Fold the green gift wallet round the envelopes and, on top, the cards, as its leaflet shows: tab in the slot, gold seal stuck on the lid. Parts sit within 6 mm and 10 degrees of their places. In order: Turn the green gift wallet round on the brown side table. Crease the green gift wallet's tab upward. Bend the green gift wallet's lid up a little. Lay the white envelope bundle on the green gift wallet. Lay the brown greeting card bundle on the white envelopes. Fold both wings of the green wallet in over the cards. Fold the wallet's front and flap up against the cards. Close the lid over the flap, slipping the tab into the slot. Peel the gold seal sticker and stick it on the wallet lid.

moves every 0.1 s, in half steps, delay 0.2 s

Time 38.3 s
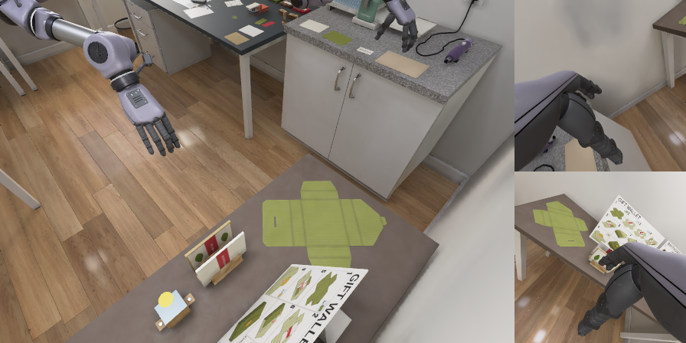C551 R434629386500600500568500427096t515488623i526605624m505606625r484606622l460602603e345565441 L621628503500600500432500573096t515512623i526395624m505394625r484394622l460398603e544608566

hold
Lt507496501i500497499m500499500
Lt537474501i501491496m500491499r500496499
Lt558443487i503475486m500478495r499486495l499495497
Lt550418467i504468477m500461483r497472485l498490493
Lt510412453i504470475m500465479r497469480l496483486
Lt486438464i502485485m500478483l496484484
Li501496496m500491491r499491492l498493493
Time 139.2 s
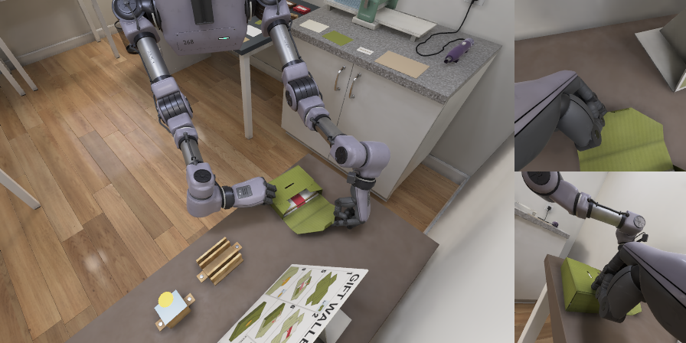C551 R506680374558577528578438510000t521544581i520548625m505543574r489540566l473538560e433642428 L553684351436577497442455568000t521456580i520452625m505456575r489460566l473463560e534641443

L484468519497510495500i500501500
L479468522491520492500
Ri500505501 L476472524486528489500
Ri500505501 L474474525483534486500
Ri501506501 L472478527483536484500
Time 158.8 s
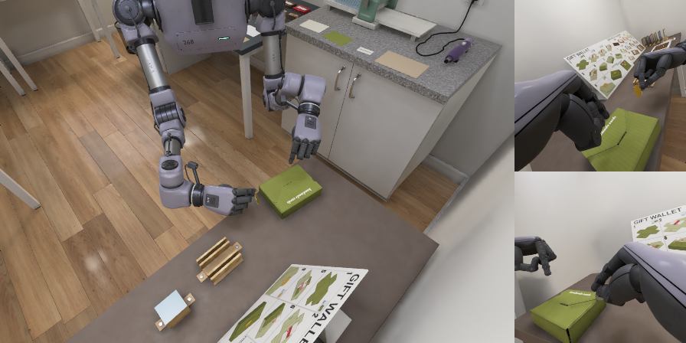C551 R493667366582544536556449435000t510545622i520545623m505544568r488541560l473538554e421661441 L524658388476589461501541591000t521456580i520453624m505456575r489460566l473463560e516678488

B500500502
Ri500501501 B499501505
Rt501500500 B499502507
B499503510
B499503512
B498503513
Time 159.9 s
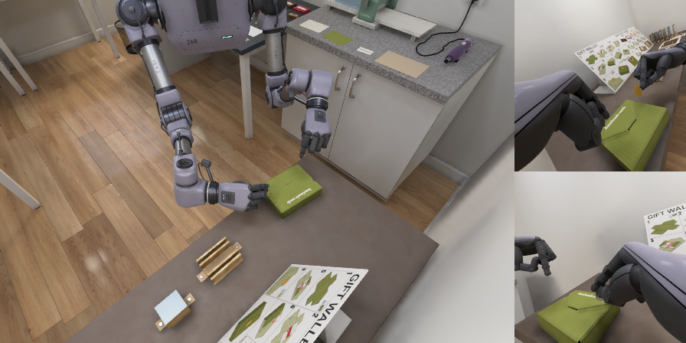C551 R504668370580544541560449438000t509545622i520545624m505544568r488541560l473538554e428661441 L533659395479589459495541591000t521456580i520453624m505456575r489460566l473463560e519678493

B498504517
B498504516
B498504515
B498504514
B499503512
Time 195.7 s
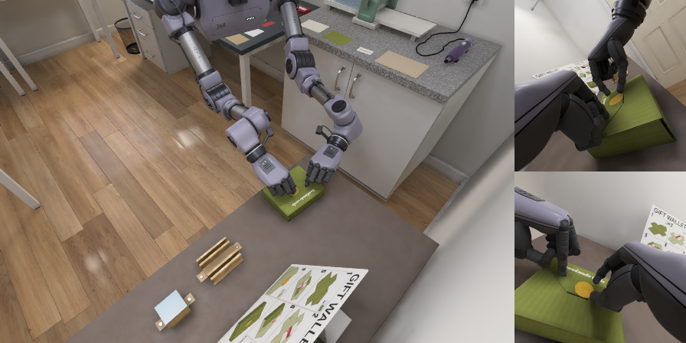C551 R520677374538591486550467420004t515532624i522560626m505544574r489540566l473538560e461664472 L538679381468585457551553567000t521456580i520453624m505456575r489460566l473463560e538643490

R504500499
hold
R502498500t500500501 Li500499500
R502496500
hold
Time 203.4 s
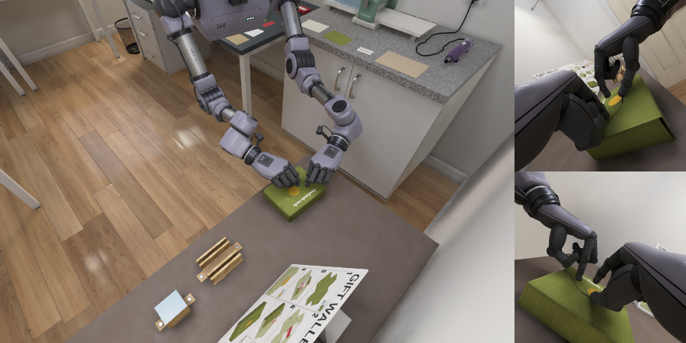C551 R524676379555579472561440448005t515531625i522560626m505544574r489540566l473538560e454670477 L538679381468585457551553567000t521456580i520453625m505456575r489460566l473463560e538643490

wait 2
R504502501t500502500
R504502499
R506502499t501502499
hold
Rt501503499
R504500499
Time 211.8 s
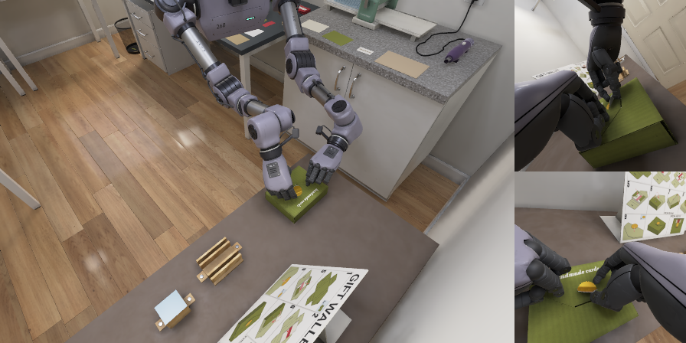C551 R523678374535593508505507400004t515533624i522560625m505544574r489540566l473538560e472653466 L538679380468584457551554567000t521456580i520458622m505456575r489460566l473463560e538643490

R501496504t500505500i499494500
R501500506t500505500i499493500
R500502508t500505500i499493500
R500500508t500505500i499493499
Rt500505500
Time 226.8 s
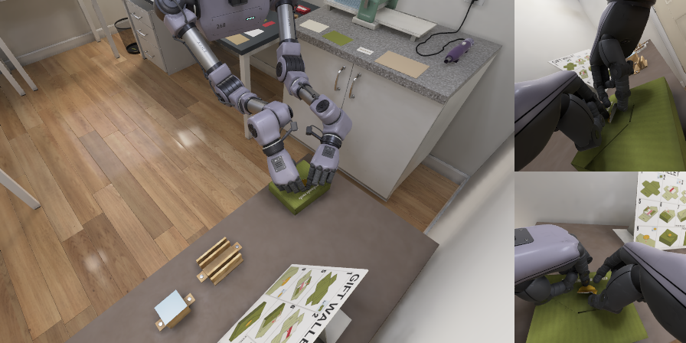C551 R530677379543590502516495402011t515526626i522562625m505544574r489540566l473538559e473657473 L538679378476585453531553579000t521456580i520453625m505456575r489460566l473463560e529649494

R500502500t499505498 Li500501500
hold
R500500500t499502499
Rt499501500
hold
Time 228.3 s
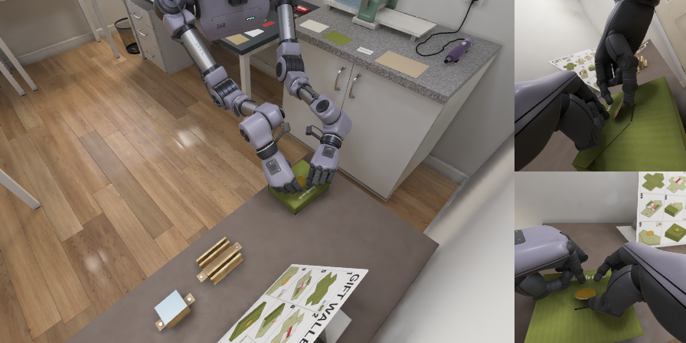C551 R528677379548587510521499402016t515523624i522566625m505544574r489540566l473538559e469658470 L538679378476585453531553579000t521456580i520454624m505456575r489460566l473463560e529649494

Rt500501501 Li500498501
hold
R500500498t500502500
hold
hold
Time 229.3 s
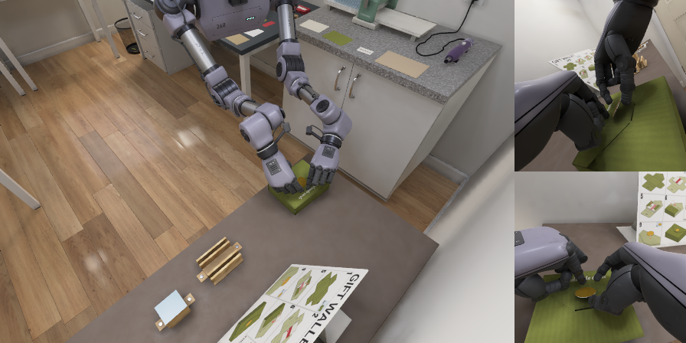C551 R528677379548587510521499402014t515526624i522566625m505544574r489540566l473538559e469658470 L538679379476585453531553579000t521456580i520453625m505456575r489460566l473463560e529649494

R503502497
R503502497
R503502497
R502502498t500500501
hold
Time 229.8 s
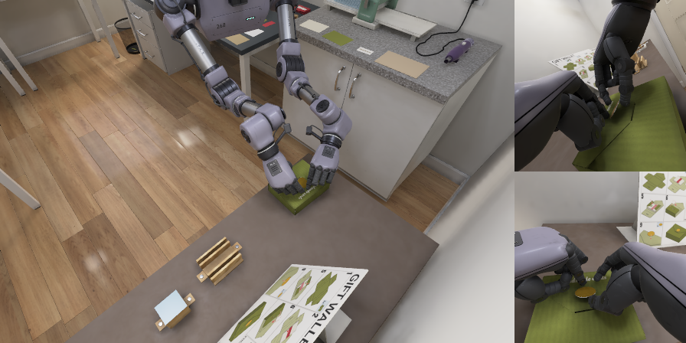C551 R528678378548587510521499402014t515526624i522566625m505544574r489540566l473538559e469658470 L538679379476585453531553579000t521456580i520453625m505456575r489460566l473463560e529649494

R500500500
hold
hold
R500500498t500497499i500502500
R501498496t501497499i500501500
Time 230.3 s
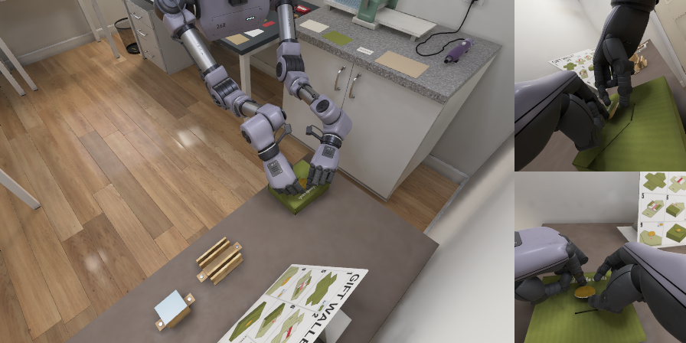C551 R529678378548587510521499402014t515526625i522566625m505544574r489540566l473538559e469658469 L538679379476585453531553579000t521456580i520453625m505456575r489460566l473463560e529649494

R501496494t501494499i501504500
R501496494t500496499i500502500
R501498494t500493499i501505500
R501498494t500495500i500503500
R499498494t500492500i501506500
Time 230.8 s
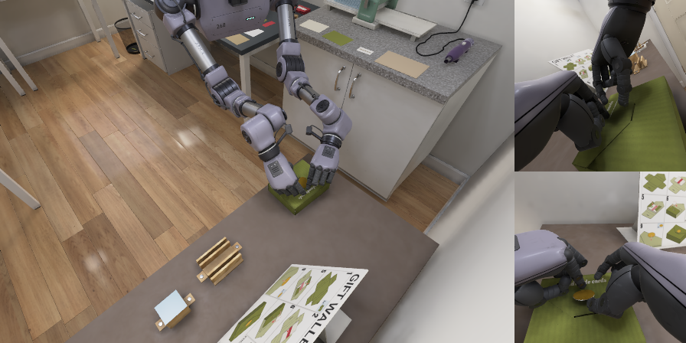C551 R529677377548587510521499402021t516520624i522569625m505544574r489540566l473538559e469657468 L538679379476585453531553579000t521456580i520453625m505456575r489460566l473463560e529649494

R499500494i501504500 Li500499500
Rt500493500i501505500
R501500496
R503500495t500494500i501505500 Li500497501
R501500494t499497500i500503500 Li500498500
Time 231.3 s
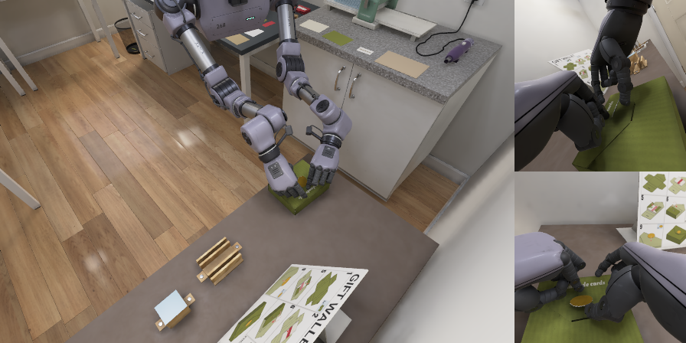C551 R529677375548587510521499402034t515510624i523576625m505544574r489540566l473538559e469656467 L538679378476585453531553579000t521456580i520454624m505456575r489460566l473463560e529649494

R501500494t499495500i500505500 Li500497501
R501500494 Li500496501
R501500494t500495500i500505500
R501500496
R501500496t501496500i501505500 Li500496501
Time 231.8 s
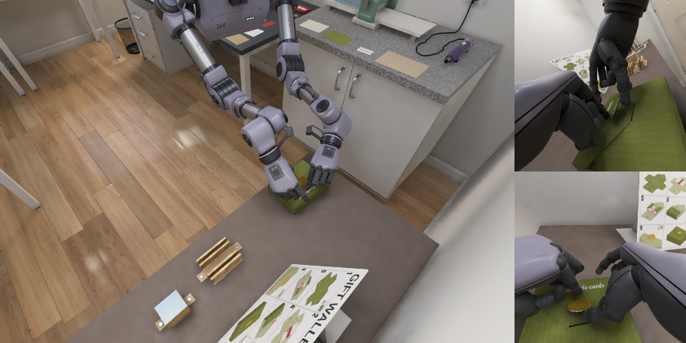C551 R529677373548587510521499402045t514503624i524583625m505544574r489540566l473538559e469655465 L538679378476585453531553579000t521456580i520453624m505456575r489460566l473463560e529649494

R501500494i500503500 Li500495501
R501500494t500496500i500505500
R501500494t500498500i500503500 Li501494501
R501500494t500496500i500505500
R501500494 Li501493502
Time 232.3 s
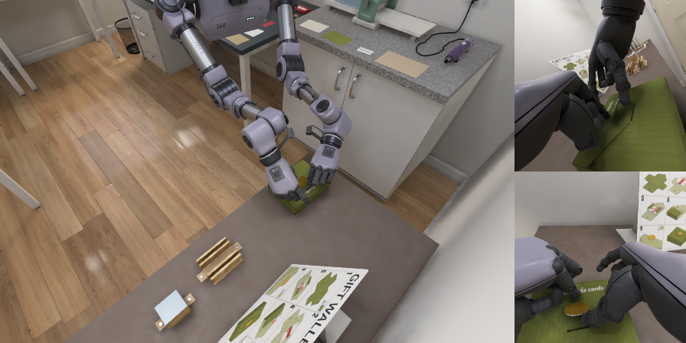C551 R530677372548587510521499402053t515498624i524589626m505544574r489540566l473538559e469654464 L538679378476585453531553579000t521456580i520453624m505456575r489460566l473463560e529649494

Rt500498500
Rt500500501
Rt500501501
Rt500502500
R500500500t500502500
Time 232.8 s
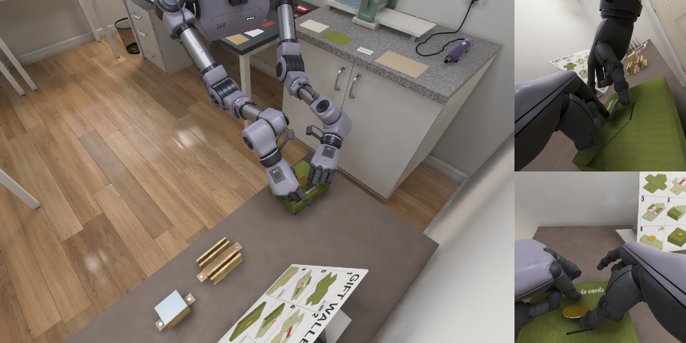C551 R530677371548587510521499402058t515495624i525593626m505544574r489540566l473538559e469653463 L538679379476585453531553579000t521456580i521451625m505456575r489460566l473463560e529649494

Rt500502500 Li500494501
hold
hold
Rt500501500 L498496500
L498490500
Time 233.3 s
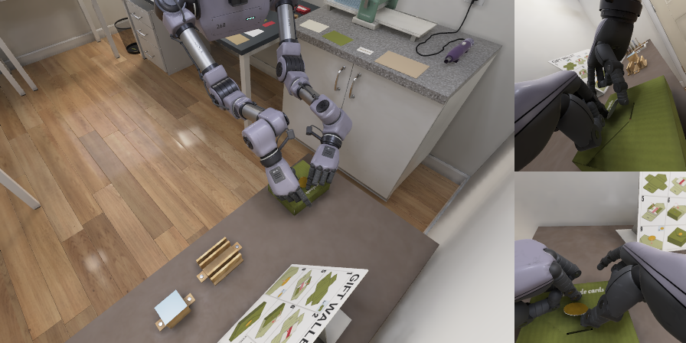C551 R530677371548587510521499402055t515498625i525593626m505544574r489540566l473538559e469653463 L538679379476585453531553579000t521456580i521451625m505456575r489460566l473463560e529649494

R500504498507500504500 L494490499502506498500
R501510496514498509500 L493494496507512495500i500501500
R501510494518498512500 L493496496510514494500i500503499
R499510496518498512500 L493496496510514494500
R498512498518496512500 L492498500510514494500
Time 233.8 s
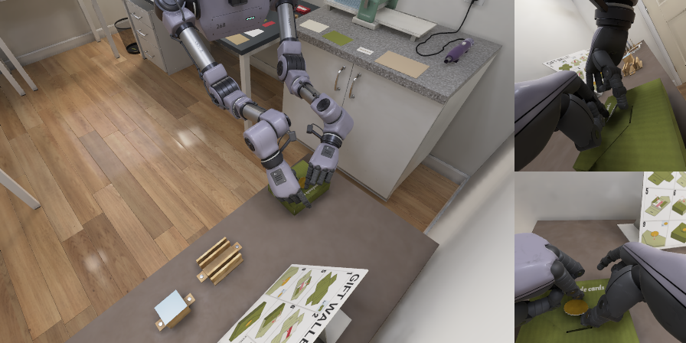C551 R530678371544588516522507403054t515499625i525593626m505544574r489540566l473538559e470651461 L537678378475587457536549579000t521456580i521451625m505456575r489460566l473463560e530647492

R500512498518496512500 L492498500510514494500
R501510496517498514500 L494498499507510495500
R501510496515498514500t500499500 L496498499505506497500
R500506498510498508500
hold
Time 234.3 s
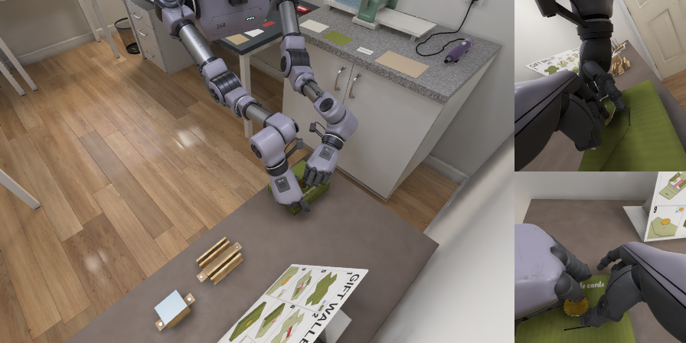C551 R530681371533589532522525406054t515499625i525593626m505544574r489540566l473538559e472640453 L535678379476591467547541578000t521456580i520453625m505456575r489460566l473463560e533639487

Rt499500500
R500502502
hold
hold
hold
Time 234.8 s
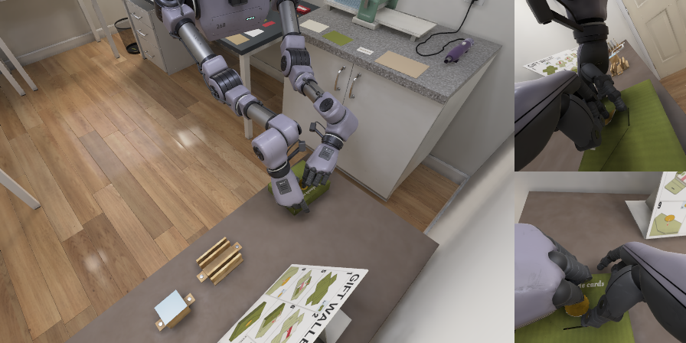C551 R530682371531588535522529407055t514498624i525593626m505544574r489540566l473538559e472636450 L535678379476591467548540578000t521456580i520453625m505456575r489460566l473463560e533639487

L498502500
Rt501500499 L494504499
L494506499
L498508500
L500508500i500502499
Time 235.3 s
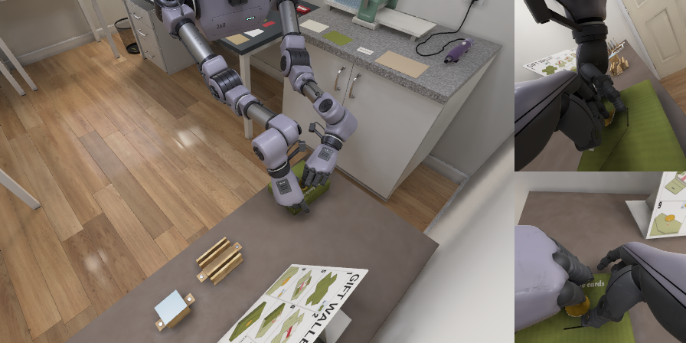C551 R530682371531588535522529407055t515498624i525593626m505544574r489540566l473538559e472636450 L534678379476591467548540578000t521456580i520453625m505456575r489460566l473463560e532639487

Rt500499500 L500510500
hold
Rt500500501 Li500501500
hold
Li500501500
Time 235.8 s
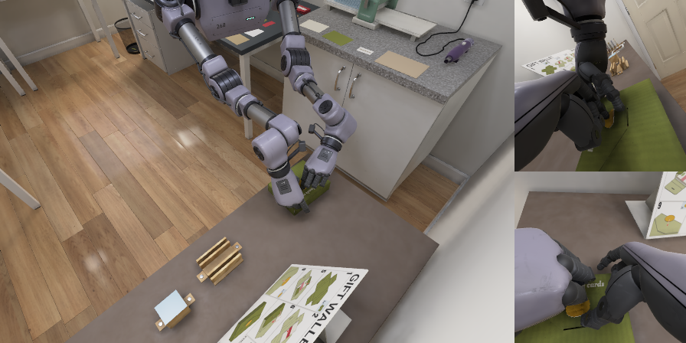C551 R530682371531589535522529407055t515497624i525593626m505544574r489540566l473538559e472636450 L534679378476591467548541578000t521456580i520454624m505456575r489460566l473463560e533638487

Li500499500
hold
hold
R498500502 Li500498501
R497500503t500501500
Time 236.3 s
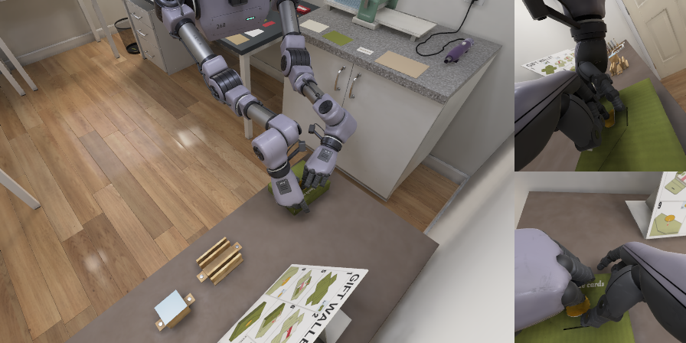C551 R530682371531588535522529407055t515498625i525593626m505544574r489540566l473538559e472636450 L534679378476591467548541578000t521456580i520454624m505456575r489460566l473463560e533638487

R497500505 Li500497501
R496500507
R497498505
R497500505t500501500
hold
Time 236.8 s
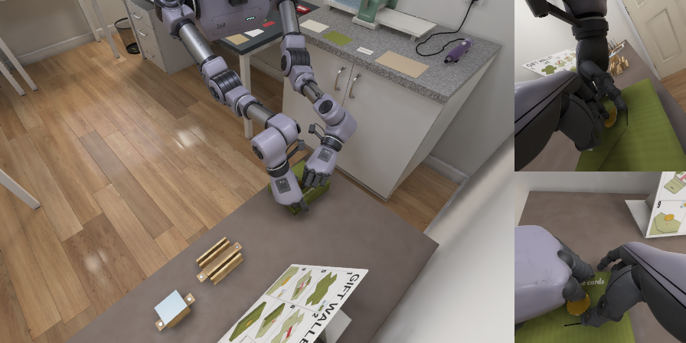C551 R529682372531589535522529407054t515499625i525593626m505544574r489540566l473538559e472638451 L534679378476591467548541578000t521456580i520454624m505456575r489460566l473463560e533638487

Li500497501
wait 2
R492496498t500496500i501504500
R485492495 Li500497501
R477484491
R474472488
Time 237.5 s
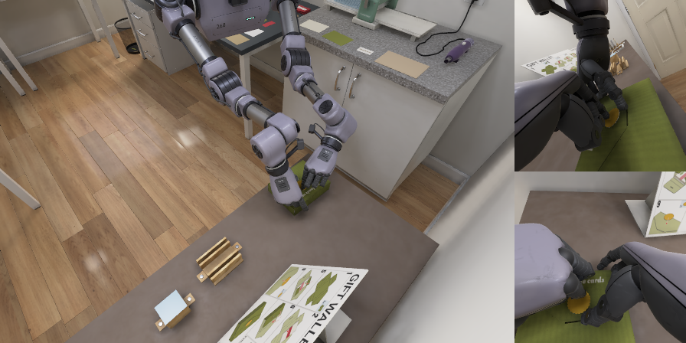C551 R528681372531589535522529407057t515497625i525595626m505544574r489540566l473538559e471639451 L534679378476591467548541578000t521456580i520453624m505456575r489460566l473463560e533638487

R467460485497500497500i500501500
R458452477491502494500 Li500497501
R445450470486502489500
R438448464481502486500
R433446461477504483500
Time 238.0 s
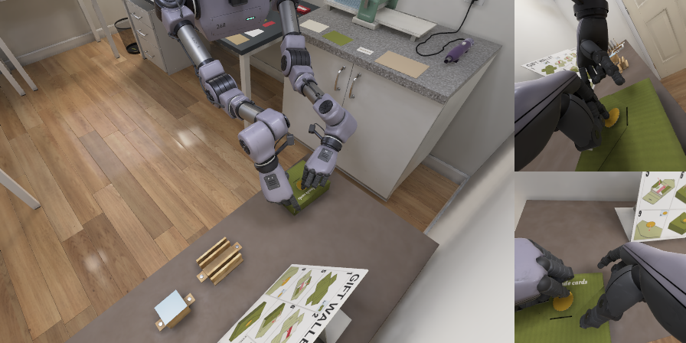C551 R519672367534589530522524405060t515496625i525597626m505544574r489540566l473538559e465642449 L534679378476591467548541578000t521456580i520453625m505456575r489460566l473463560e533638487

R438450464477504483500
R460468479486502491500
R483488492495500497500
hold
hold
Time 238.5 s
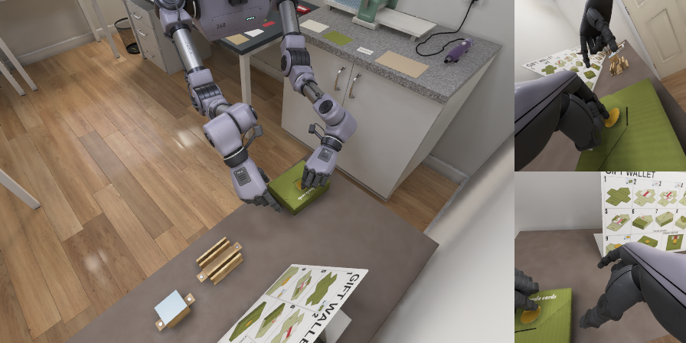C551 R506661359545588515522505403060t515496625i525598626m505544574r489540566l473538559e455648448 L534679378476591467548541578000t521456580i520453625m505456575r489460566l473463560e533638487

hold
hold
L500496502
L500488502
L505488507
L510494512i500501500
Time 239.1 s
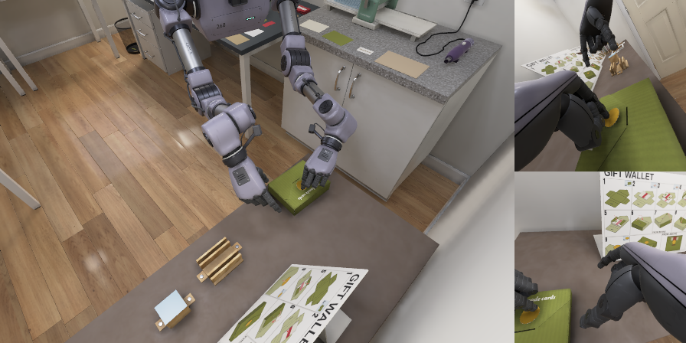C551 R506660359545588515522505403060t515496625i525598626m505544574r489540566l473538559e455648448 L534679378476591467548541578000t521456580i520452625m505456575r489460566l473463560e533639487

L510504512
L505508505
L502512500
L500512500
Li500501500
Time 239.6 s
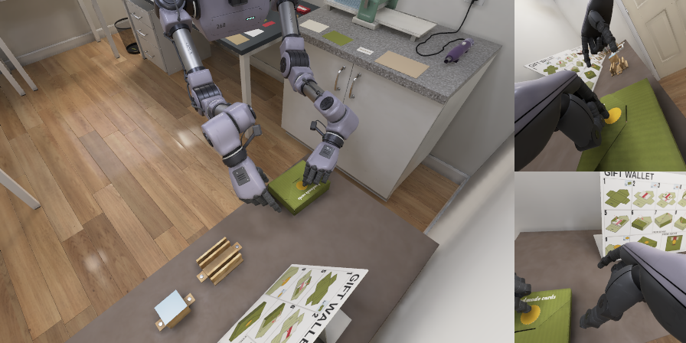C551 R506660359545588515522505403060t515496625i525598626m505544574r489540566l473538559e455648448 L536678381476591467548540578000t521456580i520453625m505456575r489460566l473463560e533641488

hold
hold
hold
L500498502
L500490502
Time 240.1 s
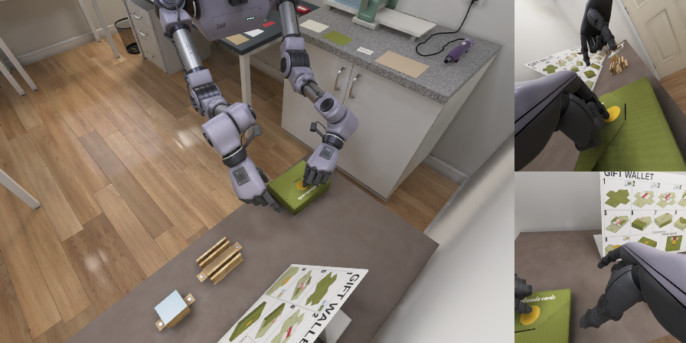C551 R506660359545588515522505403060t515496625i525598626m505544574r489540566l473538559e455648448 L536679380476591467548541578000t521456580i520453624m505456575r489460566l473463560e533641488

L494490509
L490496516
L491508514
L494516507
hold
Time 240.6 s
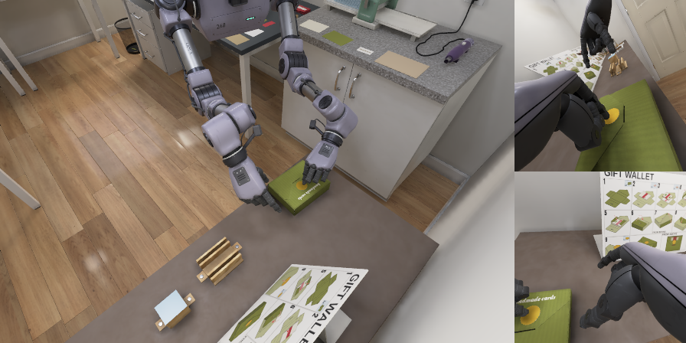C551 R506660359545588515522505403060t515496625i525598626m505544574r489540566l473538559e455648448 L535677382476591467548540578000t521456580i520454624m505456575r489460566l473463560e531644490

L502506500
Li500498501
L502504500
L500498500
L498490500i500498501
L489490494
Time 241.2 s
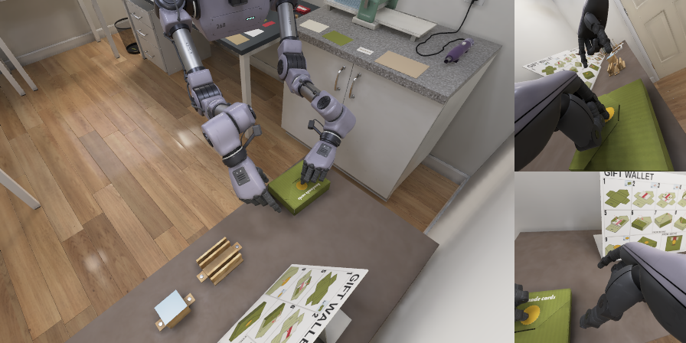C551 R506661359545588515522505403060t515496625i525598626m505544574r489540566l473538559e455648448 L534679383475591467548541578000t521456580i520454624m505456575r489460566l473463560e530645491

L482496490i500501500
L485508493
L495514497
L500510500
L502506500
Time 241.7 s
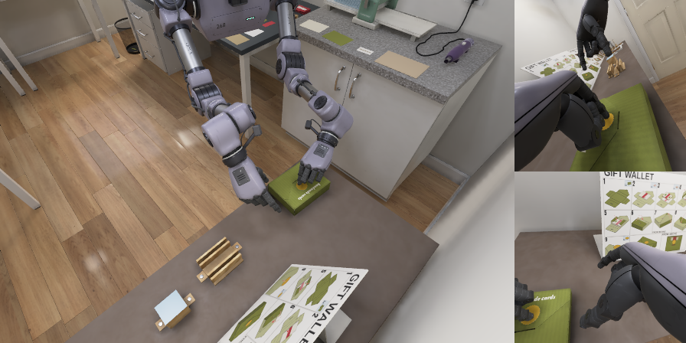C551 R506660359545588515522505403060t515496625i525598626m505544574r489540566l473538559e455648448 L532678382476591468548540578000t521456580i520453624m505456575r489460566l473463560e529644490

hold
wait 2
L502498500
L502490498
L506490489
L510496482
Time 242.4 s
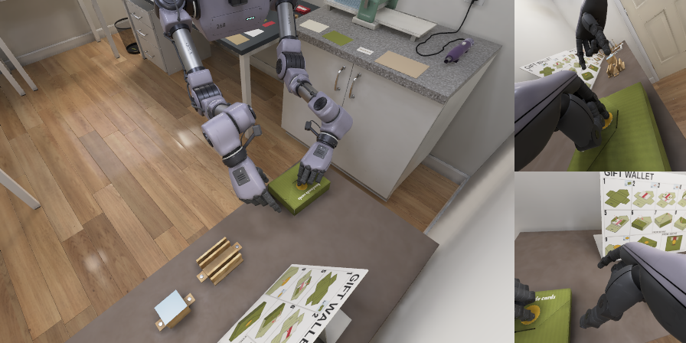C551 R506661359545588515522505403060t515496625i525598626m505544574r489540566l473538559e455648448 L532678382476591467548541578000t521456580i520453624m505456575r489460566l473463560e529644490

L509506486
L505514495
hold
L500506502
hold
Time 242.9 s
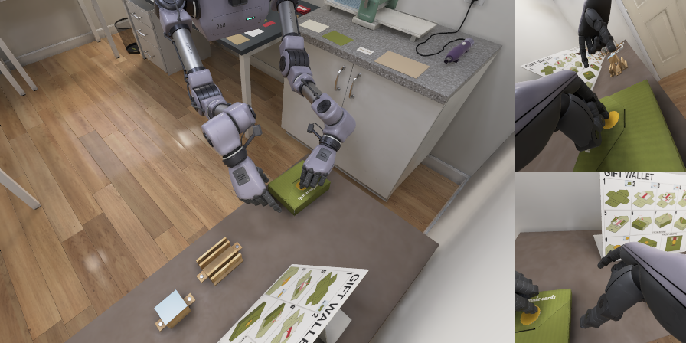C551 R506660359545588515522505403060t515496625i525598626m505544574r489540566l473538559e455648448 L533679379475591467548541578000t521456580i520453624m505456575r489460566l473463560e532639487

hold
hold
L502490502
L505472507
L519452525496498501500
L537444547493494503500
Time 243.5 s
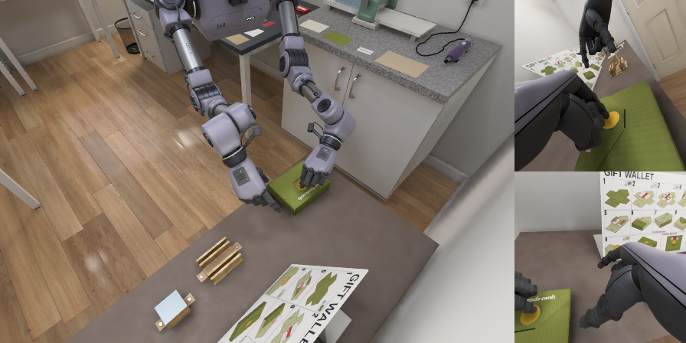C551 R506661359545588515522505403060t515496625i525598626m505544574r489540566l473538559e455648448 L534677379476591467548541578000t521456580i520453625m505456575r489460566l473463560e532640487

L549444566491492502500
L554442571491492502500
L553442569491492502500
L552444564491492502500
L532466542493494503500
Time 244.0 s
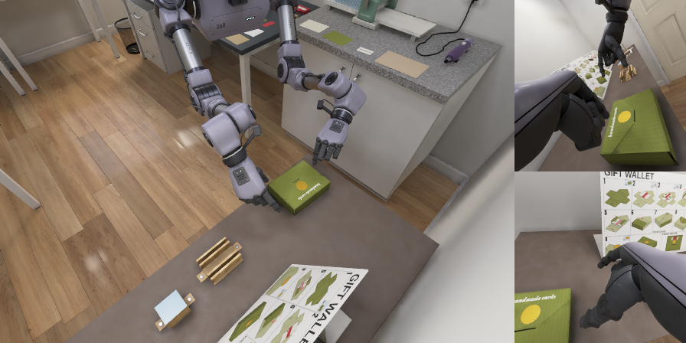C551 R506661359545588515522505403060t515496625i525598626m505544574r489540566l473538559e455648448 L544662393477588460543547578000t521456580i520453625m505456575r489460566l473463560e531652496

L511488517498498502500
hold
hold
Li500499500
Lt500500508i501491503m500500504r500500501
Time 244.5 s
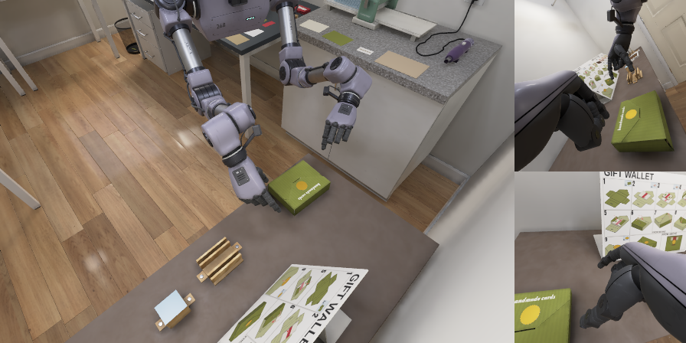C551 R506660359545588515522505403060t515496625i525598626m505544574r489540566l473538559e455648448 L550656400477587456540550577000t521456580i520453624m505456575r489460566l473463560e533657502

Lt498507528i502472505m500496521r500502513l500501505
Lt496531542i504460503m500474542r500490538l500498526
Lt495553533i504456498m500448544r497453553l496475546
Lt496548516m500448528r495436540l489443539
Lt499526502r495445516l488441517
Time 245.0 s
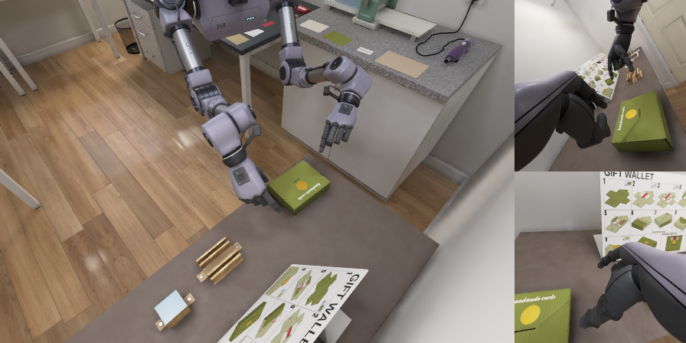C551 R506661359545588515522505403060t515496625i525598626m505544574r489540566l473538559e455648448 L550656400477587456540550577043t517483622i524416629m505433617r489450606l473461588e533657502

Lt500509498i501490497m500482500r498479501l492463498
Lt500503499r499491498l497485495
Ll499493497
Ll499496498
Lt500501500r500498500
